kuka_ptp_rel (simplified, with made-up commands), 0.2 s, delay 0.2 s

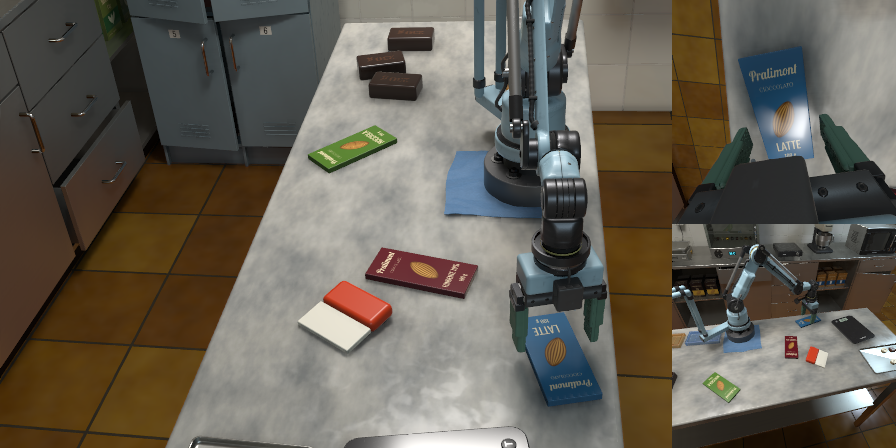R joints -61 32 133 0 90 -12, 202 361 938, 0 0 -100, 95 -30 0, 85. Camera 739 1073 1757, -27 -77 -58, -91 40 -9

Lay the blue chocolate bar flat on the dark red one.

PTP_REL {A1 -0.11, A2 1.61, A3 1.57, A4 0.00, A5 0.00, A6 0.11}
GRIP(75.0)
